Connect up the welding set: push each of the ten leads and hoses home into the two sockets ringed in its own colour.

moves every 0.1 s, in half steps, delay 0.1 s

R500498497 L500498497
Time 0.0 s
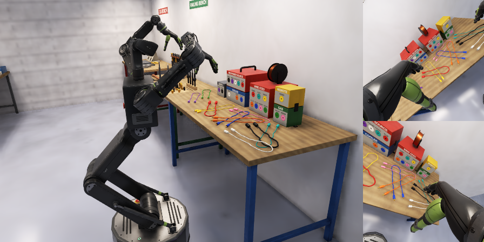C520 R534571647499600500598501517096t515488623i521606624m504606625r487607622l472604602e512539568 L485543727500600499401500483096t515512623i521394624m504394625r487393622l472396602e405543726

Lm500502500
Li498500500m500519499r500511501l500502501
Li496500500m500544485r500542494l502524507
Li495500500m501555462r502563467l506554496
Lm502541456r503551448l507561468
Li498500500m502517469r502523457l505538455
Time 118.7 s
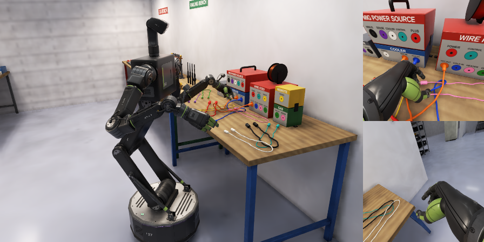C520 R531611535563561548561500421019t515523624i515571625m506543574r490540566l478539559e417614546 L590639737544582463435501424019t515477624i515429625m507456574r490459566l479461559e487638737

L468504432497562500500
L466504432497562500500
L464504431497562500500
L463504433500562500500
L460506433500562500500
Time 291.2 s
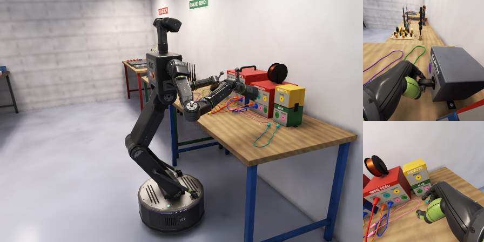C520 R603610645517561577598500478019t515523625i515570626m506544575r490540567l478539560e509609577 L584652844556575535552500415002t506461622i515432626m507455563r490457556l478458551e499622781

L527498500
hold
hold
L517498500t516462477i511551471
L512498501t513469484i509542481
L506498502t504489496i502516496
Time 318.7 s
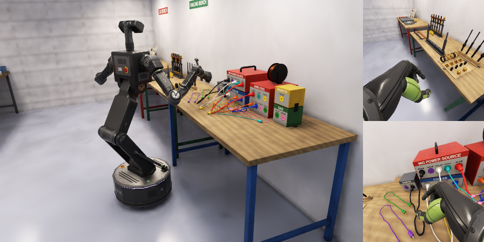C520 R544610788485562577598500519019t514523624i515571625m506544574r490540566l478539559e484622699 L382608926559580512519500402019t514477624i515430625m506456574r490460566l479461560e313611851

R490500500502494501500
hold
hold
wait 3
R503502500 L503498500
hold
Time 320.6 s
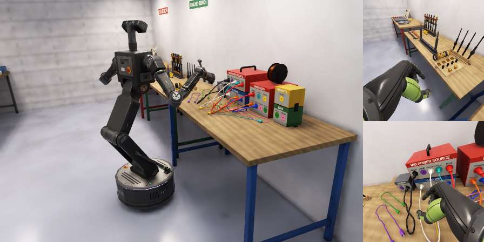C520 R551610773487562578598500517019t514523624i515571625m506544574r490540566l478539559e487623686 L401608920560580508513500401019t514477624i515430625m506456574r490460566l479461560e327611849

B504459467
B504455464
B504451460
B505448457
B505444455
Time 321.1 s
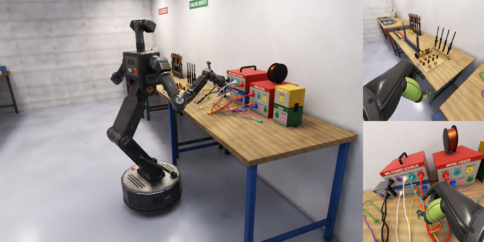C520 R568610739497562579600500504019t514523624i515571625m506544574r490540566l478539559e492623660 L438608904560580500500500400019t514477624i515430625m506456574r490460566l479461560e355611843

B505441453
B504439450
B504437448
B505434446
B506432445
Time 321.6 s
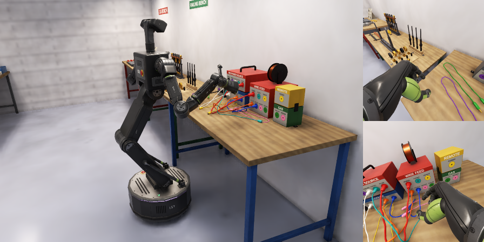C520 R584611686511562578599500486019t514523624i515571625m506544574r490540566l478539559e495623623 L486608873559580489482500402019t514477624i515430625m506456574r490460566l479461560e393611828

B505432444
B505431444
B505430443
B505430443
B505430443
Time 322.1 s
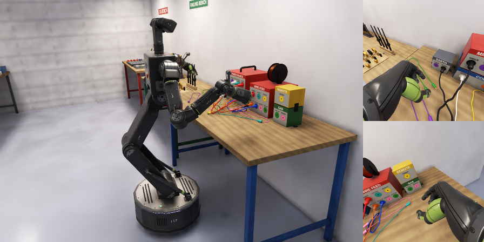C520 R590610623527562574594500466019t514523624i515571625m506544574r490540566l478539559e490623580 L534608826555580477462500408019t514477624i515430625m506456574r490460566l479461560e434611802

B505431444
B505432445
B505433446
B505435447
B505437449
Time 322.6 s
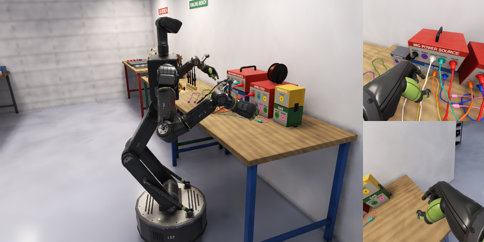C520 R582611560542562567584500446019t514523624i515571625m506544574r490540566l478539559e475623540 L570608771549580466443500418019t514477624i515430625m506456574r490460566l479461560e467611768

B505439450
B505442453
B504445455
B504448458
B504452461
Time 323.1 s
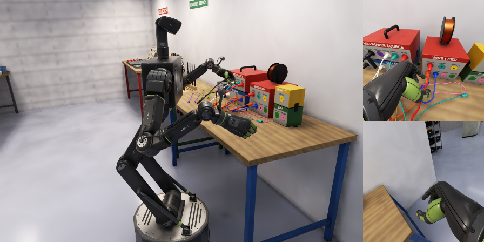C520 R565611508554562558573500432019t514523624i515571625m506544574r490540566l478539559e456623507 L592608717542580457429500430019t514477624i515430625m506456574r490460566l479461560e490611733

B504456464
B504461468
B504465471
B503469475
B503474479
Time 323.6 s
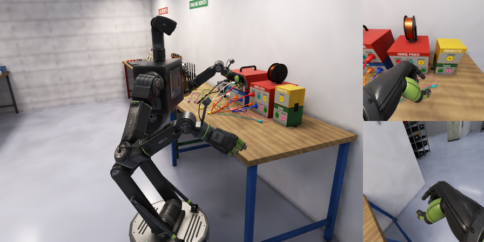C520 R546611473561561550564500423019t514523624i515571625m506544574r490540566l478539559e439623487 L601608676536580452420500440019t514477624i515430625m506456574r490460566l479461560e502611706

B502479483
B502484486
B501489490
B501494495
hold
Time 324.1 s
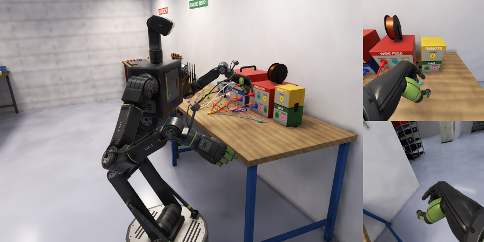C520 R536611458564561546559500419019t514523624i515571625m506544574r490540566l478539559e430623478 L603608657533580450417500445019t514477624i515430625m506456574r490460566l479461560e507611693

hold
hold
hold
hold
L504508505
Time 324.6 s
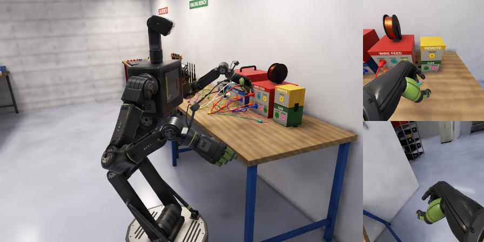C520 R536610458564562546559500419019t514523624i515571625m506544574r490540566l478539559e430623478 L603608657533580450417500445019t514477624i515430625m506456574r490460566l479461560e507611693

L511522516
L521544528500498500500
L532560541
L538572550500496500500
L541580553
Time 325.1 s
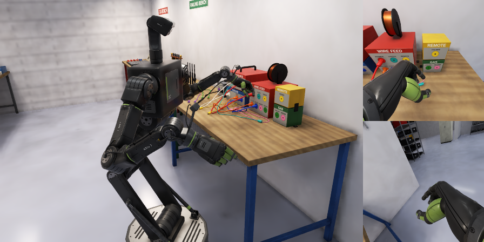C520 R536610457564562546558500419019t514523624i515571625m506544574r490540566l478539559e430623478 L608617663533580450417500444019t514477624i515430625m506456574r490460566l479461560e505613691

L541584553500496500500
L540584550
L536586542501496498500
L532588531
L522578514
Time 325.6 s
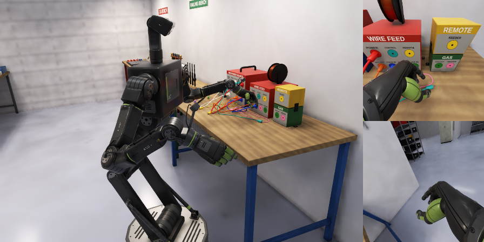C520 R536610458564562546558500419019t514523624i515571625m506544574r490540566l478539559e430623478 L619640677535580451419499442019t514477624i515430625m506456574r490460566l479461560e507617687

L513564500e508512486
L506544492
L502524494
L500508497
L500502500
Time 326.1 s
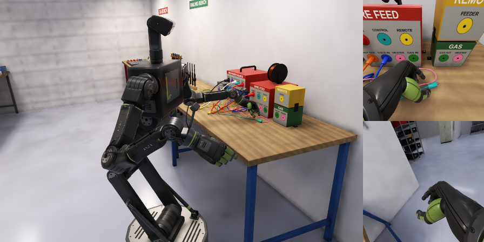C520 R536610458564562546558500419019t514523624i515571625m506544574r490540566l478539559e430623478 L622655677535580451419500441019t514477624i515430625m506456574r490460566l479461560e509620684

L500498500
hold
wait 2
L500500497t501494499i501505499
L502502494500498500500t502481495i502517495m500500498r500500498l500499498
L506502492500496500500t501492499i501507499m500500499r500500499l500500499
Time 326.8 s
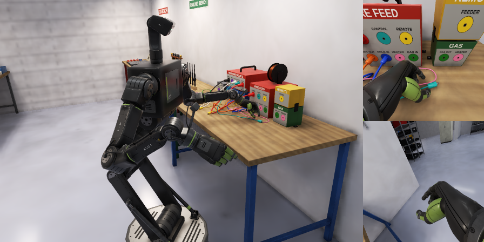C520 R536610458564562546558500419019t514523624i515571625m506544574r490540566l478539559e430623478 L622656677535580451419500441018t515476624i515431625m506456574r490460566l479461560e509621683

L507502490500496500500t501482494i502517494m500500498r500500498l500500498
L506504492t500502501i500499501m500500501r500500501l501500500
L505504494500496500500t499510503i498491503l500500501
L505504494i498487504m500500502
L503506492500498500500l500500501
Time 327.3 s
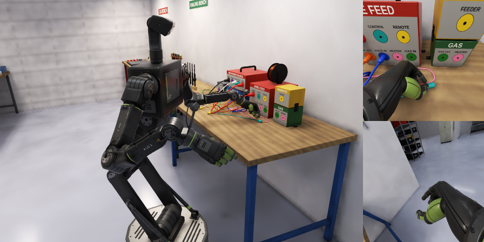C520 R536610458564562546558500419019t514523624i515571625m506544574r490540566l478539559e430623478 L624657675537580453421500439001t516465622i516441623m506456573r490460565l479461559e511622681

L502508494
L501508496
L502508497
L501510498
L500510500
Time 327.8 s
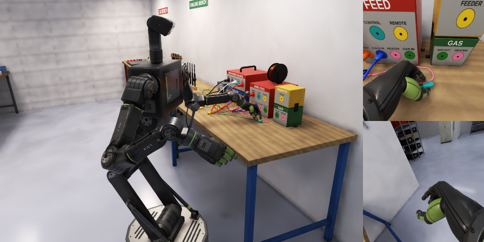C520 R536610458564562546558500419019t514523624i515571625m506544574r490540566l478539559e430623478 L625660674537580453422500438013t515473625i515434625m506456575r490460566l479461560e512624679

L498510499
L498508499
L500508500
L500508500
L498506499
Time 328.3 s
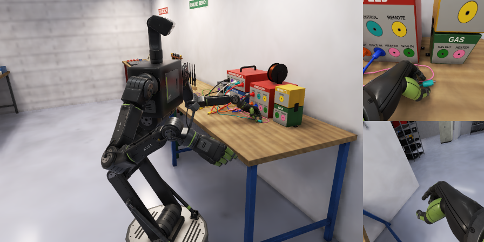C520 R536610457564562546558500419019t514523624i515571625m506544574r490540566l478539559e430623478 L625663674537580453422500438013t515473625i515434625m506456575r490460566l479461560e512624678

L498498499
hold
hold
hold
hold
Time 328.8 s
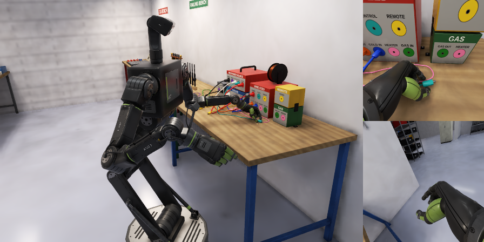C520 R536610457564562546558500419019t514523624i515571625m506544574r490540566l478539559e430623478 L625663674537580453422500438013t515473625i515433625m506456575r490460566l479461560e512624678

hold
Lt499494500i500504500
Lt500494500
Lt500494500i500504500
Lt500494500i501505500
Lt500495500
Lt500497499i500502499
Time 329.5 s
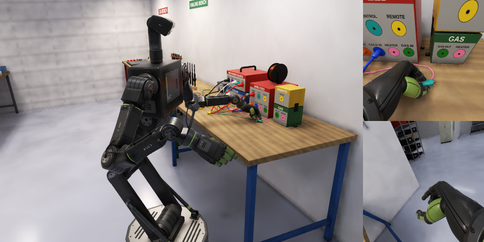C520 R536610457564562546558500419019t514523624i515571625m506544574r490540566l478539559e430623478 L625663674537580453422500438005t515467625i516437626m506456574r490460566l479461560e512624678

Lt501483494i502516495m500500498r500500499l500500499
Lt503470487i505529488m500500497r500500497l501500497
Lt503470487i505529487m500500497
Lt502479492i504521492m500500497r500500497l501499497
Lt502482494i503518494m500500497r500500497l501500498
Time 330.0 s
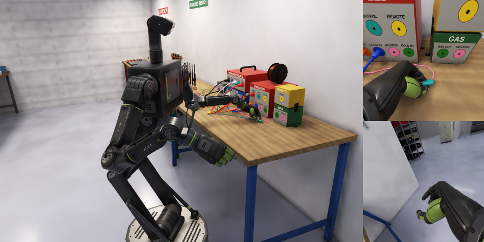C520 R536610458564562546558500419019t514523624i515571625m506544574r490540566l478539559e430623478 L625663674537580453422500438002t515464624i516439626m506456572r490460563l479461557e512624678

Lt502482494m500500497l500500498
Lm500500497r500500497l500500498
L500496500
L499484502i502518493m500500497r500499497l500499498
L499464502500498500500
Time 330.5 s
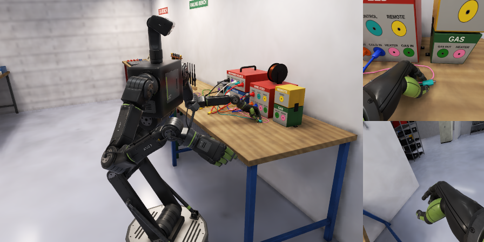C520 R536610457564562546558500419019t514523624i515571625m506544574r490540566l478539559e430623478 L625663674537580453422500438003t515465625i516439626m507456567r490460559l479460554e512624678

L498434506500490500500m500500497r500499498l500499498
L499410514500482500500
L499406532502466501500t502479492i503519492m500499498r499499499l500499499
L497416548502450501500t502475491i504523491l500499499
L490432557502440501500t503472488i505526488m500499499r500499499
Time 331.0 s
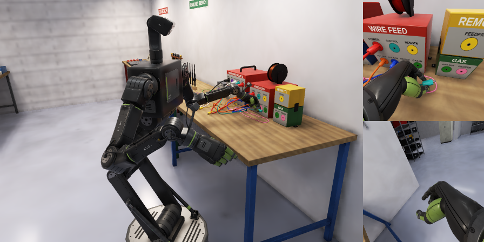C520 R536610458564562546558500419019t514523624i515571625m506544574r490540566l478539559e430623478 L626644679545580461435500424003t515465625i515439625m507455564r490458557l478459551e513623679

L484448565503436502500t504469486i505529486r500499499
L476464569502434504500t505466484i505533484e526502482
L467474568500434503500t506463481i506535481e525500486
L455476561500436503500
L445476551499436504500
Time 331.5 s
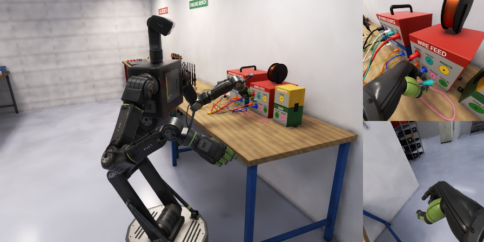C520 R536611457564562546558500419019t514523624i515571625m506544574r490540566l478539559e430622478 L620632698557582494489500401002t513464624i517440626m507455563r490457556l478458551e519625675

L439474539499436504500
L446480530499442504500
L488500526500462503500
L532520524500484503500
L543518519t507467484i505532484e532480501
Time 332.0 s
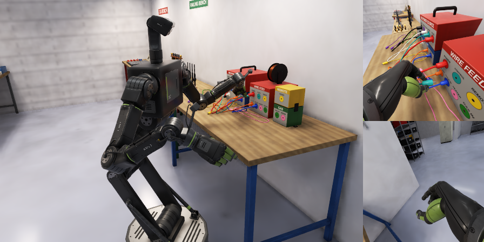C520 R536610457564562546558500419019t514523624i515571625m506544574r490540566l478539559e430623478 L610629709552583519535500406002t513464624i516439626m507455563r490457556l478458551e526624670

L530506513t507472488i504527488m500500499
Lt507469485i505531485
L500498500t506475490i504524490r500499499
L498498499t505482494i502518494
hold
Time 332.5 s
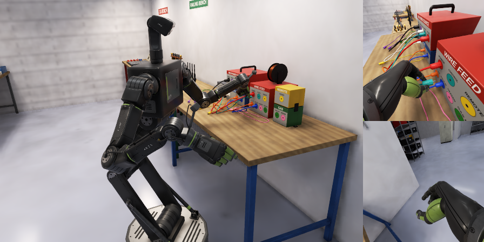C520 R536610457564562546558500419019t514523624i515571625m506544574r490540566l478539559e430623478 L616631711551584519535500406003t516465625i515439626m507455562r490457556l478458551e531621670

Lt502481493
Lt501481493
hold
L500498500
L506498499
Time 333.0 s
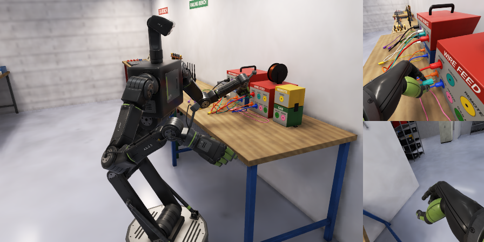C520 R536610457564562546558500419019t514523624i515571625m506544574r490540566l478539559e430623478 L616631711551584519535500406003t517465625i515439626m507455562r490457555l478458551e531621670

L514498501500502500500
L526500502500504500500
L535500503500504500500
L535500503500504500500
L528498503
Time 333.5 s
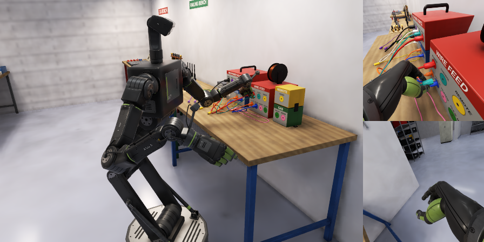C520 R536610457564562546558500419019t514523624i515571625m506544574r490540566l478539559e430623478 L623632712551584518533500406003t517465625i515439626m507455562r490457555l478458551e535619669

L518498503500502500500
L510496503t500482494i503519493m500500501
hold
hold
hold
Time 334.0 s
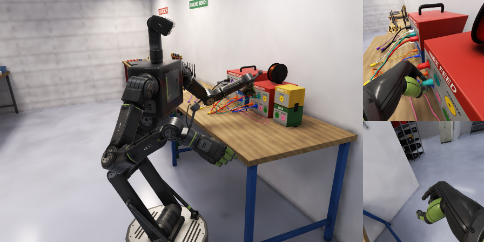C520 R536610457564562546558500419019t514523624i515571625m506544574r490540566l478539559e430623478 L627632712551584517532500405003t515465625i515439626m507455563r490457555l478458551e539616669

hold
hold
L496498499
hold
hold
L497496500500498500500
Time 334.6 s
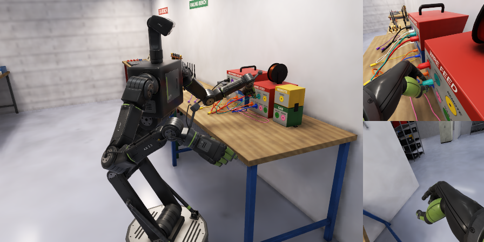C520 R536610457564562546558500419019t514523624i515571625m506544574r490540566l478539559e430623478 L627632712551584517532500405003t515465625i515439626m507455563r490457555l478458551e538617669

L497492498501494498500
L500492497501494498500
L501492498501494498500
hold
hold
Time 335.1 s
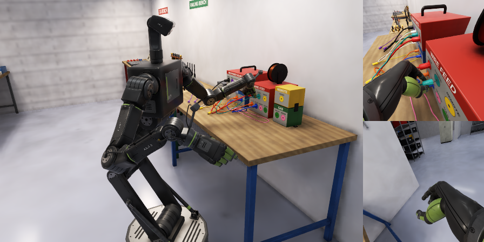C520 R536610457564562546558500419019t514523624i515571625m506544574r490540566l478539559e430623478 L627631712551584520536500407003t515465625i515439626m507455563r490457555l478458551e540616668

hold
L497496500500500497500
L497496500501500496500
L500498500
L502498501
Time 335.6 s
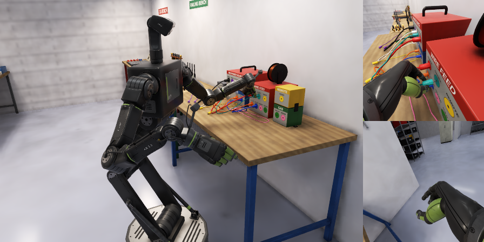C520 R536610457564562546558500419019t514523624i515571625m506544574r490540566l478539559e430623478 L627631712553582520536500407003t515465625i515439626m507455563r490457555l478458551e539617668

L504496501
L503496502
L502498501
L499498502
hold
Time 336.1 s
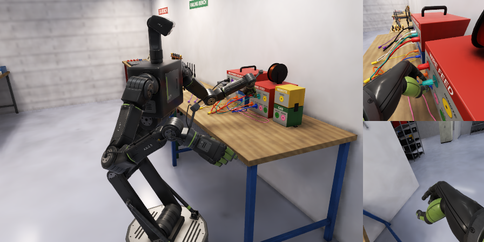C520 R536610457564562546558500419019t514523624i515571625m506544574r490540566l478539559e430623478 L628631712553582520536500407003t514465625i515439626m507455563r490457555l478458551e540616667

hold
hold
hold
L503498500
L506498499
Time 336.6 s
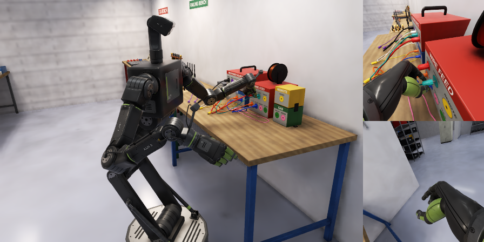C520 R536610457564562546558500419019t514523624i515571625m506544574r490540566l478539559e430623478 L628631712553582520536500407003t514465625i515439626m507455563r490457555l478458551e540616667

L508498499t504480492i504520492
L512498501501500498500t505476491i505524490
L514498501t506473489i505527488
L516500502t507470487i506531486
L516500502t508468485i507534483
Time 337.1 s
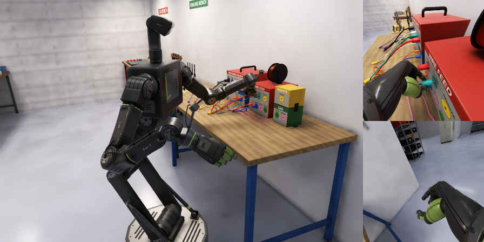C520 R536610457564561546559500419019t514523624i515571625m506544574r490540566l478539559e430623478 L629630713552582521537501407002t512464624i515439626m507455563r490457555l478458551e541615667

Lt510465482i508536480
hold
hold
Li508536481
L510502497
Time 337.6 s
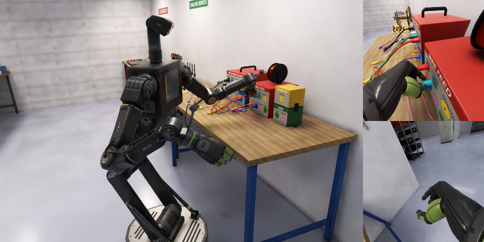C520 R535610457564561546559500419019t514523624i515571625m506544574r490540566l478539559e430623478 L629630713552582522537501407001t510462624i515438626m507455563r490457555l478458551e542615667

L502502497t512467483
L496502495
L491500496
L484498495
L478498496t508468485i507534483
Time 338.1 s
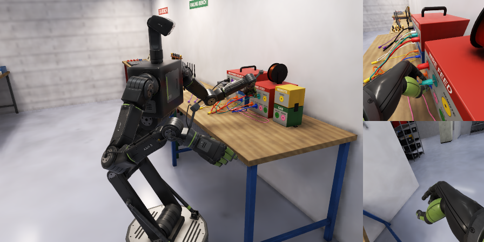C520 R536611457564562546558500419019t514523624i515571625m506544574r490540566l478539559e429623478 L628631712553582521536500407002t516464624i515439626m507455563r490457555l478458551e540616667

L478496496t504476490i505526489m500500499
L479496495t501484494i503519493l500500499e486506509
L485498497t499484494
L493498500t499483494
Ll500500501
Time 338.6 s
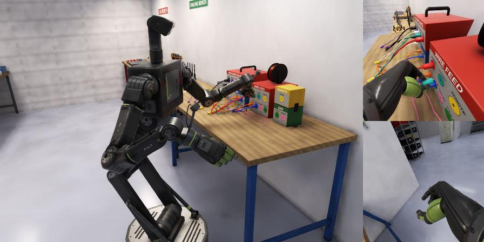C520 R536610457564562546558500419019t514523624i515571625m506544574r490540566l478539559e430623478 L623631711553582521536500407003t518465625i515439626m507455562r490457555l478458550e536619669

hold
hold
L500498500499504502500
L503500502499508502500
L506502505499514504500
